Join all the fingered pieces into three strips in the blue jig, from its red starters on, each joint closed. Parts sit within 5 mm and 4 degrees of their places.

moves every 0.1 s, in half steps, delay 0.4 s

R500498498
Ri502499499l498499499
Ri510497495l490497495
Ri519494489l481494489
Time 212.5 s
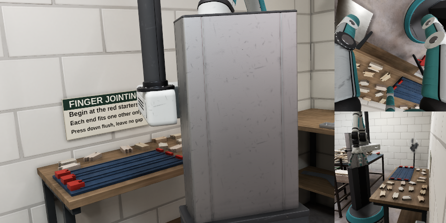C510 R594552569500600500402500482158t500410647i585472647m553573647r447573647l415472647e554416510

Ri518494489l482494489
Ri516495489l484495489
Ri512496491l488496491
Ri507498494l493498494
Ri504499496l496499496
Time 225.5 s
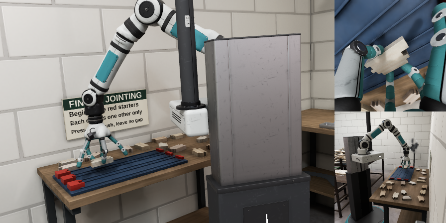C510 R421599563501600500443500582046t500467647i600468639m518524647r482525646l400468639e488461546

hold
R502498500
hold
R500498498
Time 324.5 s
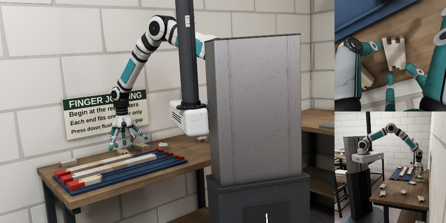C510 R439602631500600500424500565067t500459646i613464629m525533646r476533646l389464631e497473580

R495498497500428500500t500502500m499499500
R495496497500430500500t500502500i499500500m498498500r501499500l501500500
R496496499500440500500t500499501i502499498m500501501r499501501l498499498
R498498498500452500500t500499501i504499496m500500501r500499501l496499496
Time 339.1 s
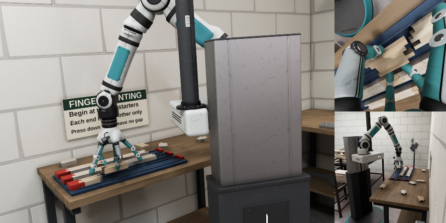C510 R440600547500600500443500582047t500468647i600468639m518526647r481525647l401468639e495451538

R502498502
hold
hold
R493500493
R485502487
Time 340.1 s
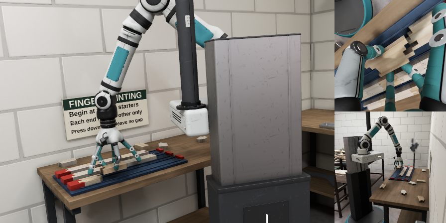C510 R438600546500600500443500582047t500468647i600468639m519525647r482525647l401468639e494452537

R502518500
R502518500
R502516500
R500510498
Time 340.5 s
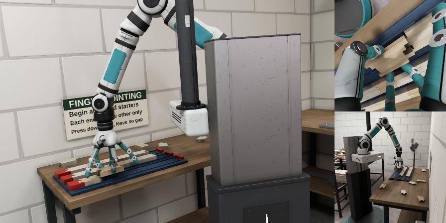C510 R436602545500600500443500582047t500468647i600468639m519525647r482525647l401468639e492454537

R497504496
hold
hold
hold
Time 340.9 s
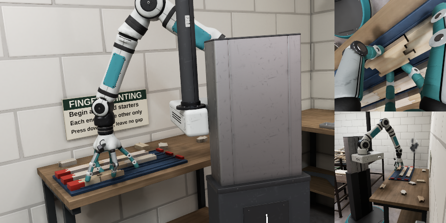C510 R436606545500600500443500582047t500468647i600468639m519525647r482525647l401468639e489457537

Rt500503499m499498499r500498499
R502496500t500501500m499500500r500499500
Rt500499500m501500500r500501500
R502496500m501501500r499501500
R502490500t500499500r499501500
R502482500500502500500t500499500m501501500r499501500
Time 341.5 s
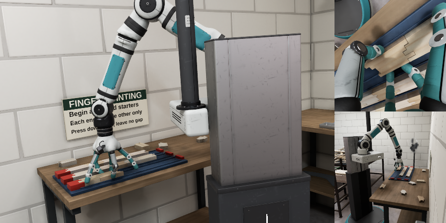C510 R435607544500600500443500582047t500468647i600468639m519525647r481526647l401468639e489457537

R502474500t500495500i501500499m503504500r497504500l499500499
R505470503500502500500i507498495l493498495
R512472518500510500500t500497499i510497493l490497493
R522478539500522500500i510496492l490497493
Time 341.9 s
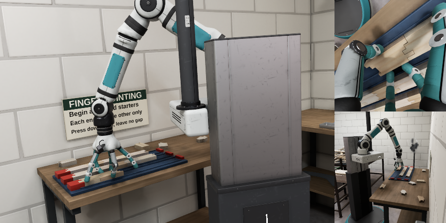C510 R435605544500600500443500582050t500466647i600468639m519527647r481527647l401468639e489457537

R534486569500538500500l493498494
R547494593500554500500i504498496l496499496
R556498607500564500500r500500499l497499498
R557498615500566500500
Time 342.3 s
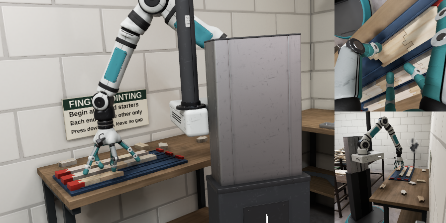C510 R437600547500600500449500586059t500462647i607466634m522530647r478530647l394465634e493453537

R559498617500568500500
R559498615500568500500
R559500615502568500500
R559500615502568500500
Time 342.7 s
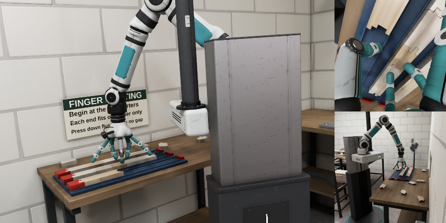C510 R447599568500600500488500599059t500462646i612463630m522531647r478530647l387464629e498450547

R559498615502566500500
R559498615502566498500
R559498615502568498500
R559500615502568500500
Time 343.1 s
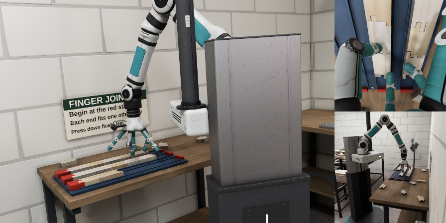C510 R459599593499600500539501592059t500462646i612463629m522531647r478530646l387464629e505450561

R559504615502566500500
R556508611502564500500
R549510596502556500500
R539508576502546500500
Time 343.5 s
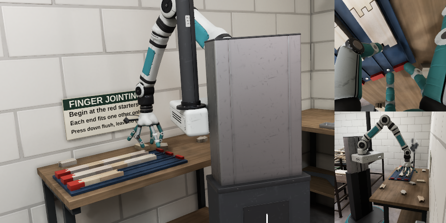C510 R472599619500600499579500561059t500462646i612463629m522531647r478530646l387464629e511453574

R525504546502530500500
R512502522502514500500
R505500507
hold
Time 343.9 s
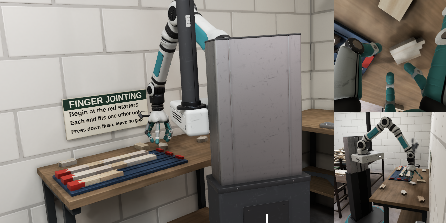C510 R483601641500600499598500520059t500462646i612463629m522531647r478530646l387464629e518459586

R502496500500500500500
hold
R502498498
hold
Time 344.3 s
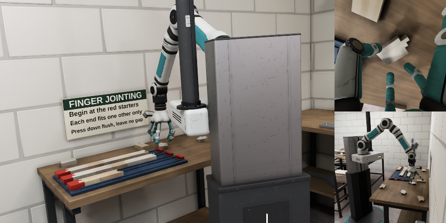C510 R486602646500600500600500510059t500462646i612463629m522531647r478530646l387464629e519462589

hold
hold
R503498495
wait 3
R502510500
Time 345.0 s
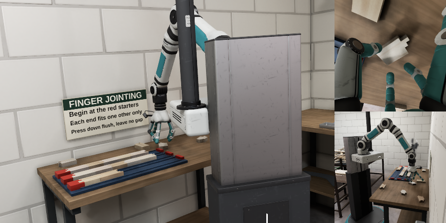C510 R485602646500600500600500510059t500462646i612463629m522531647r478530646l387464629e519462589

R502522500
R502530498
R502532498t500501500m498498499r501499500
R502524498t500505500m496495499r503496500
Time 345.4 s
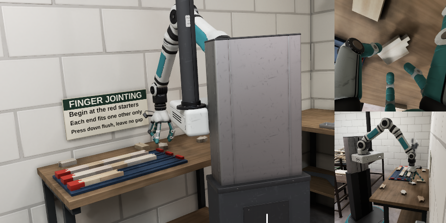C510 R486602646500600500600500510059t500462646i612463629m522531647r478530646l387464629e519461589

R502514498t500508500m494492499r505494500
R502504500t500510500m494492500r506492500
Rt500502500m499498500r501499500
Rt500502499i495502504m500498499r500499499l503501502
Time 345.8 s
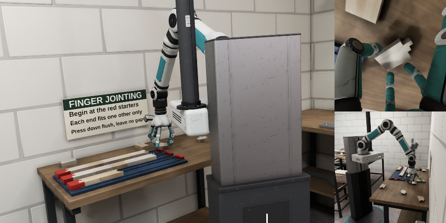C510 R485608646500600500600500510059t500462646i612463629m522530647r478530646l387464629e518465591

Rt500502498i494502505l505501504
Rt500506498i494502505m498495498r502495499l506502505
Ri495502504m498495499l506502505
R502490498i495502504l506502505
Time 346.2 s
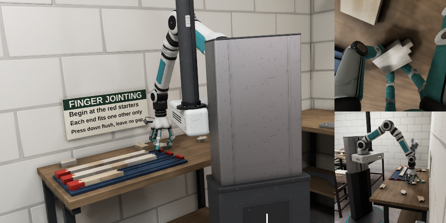C510 R485610646500600500600500510047t500468647i612463629m517525647r482526647l387464629e517467592

R502478498i495502504l506502505
R502464498i495501503
R504454497
R503452495500494500500i498501502l500500499
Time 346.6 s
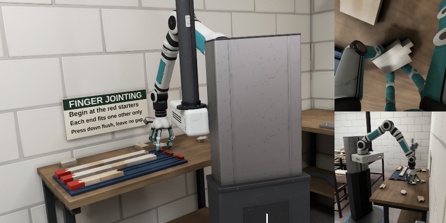C510 R485610646500600500600500510046t500468647i606465635m518525646r482526647l393465634e517467592

R500458492500482500500
R495472487500466500500
R493488477500448500500l501500501
R493496473500434500500i500500499
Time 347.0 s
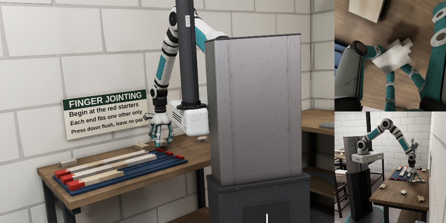C510 R485604646500600500600500510046t500468647i600467639m517525647r482525647l399467639e519462590

R492498469500426500500
R494498469498422500500
R492496469498422500500i500499500m499495498r500496498
R492498469500422500500
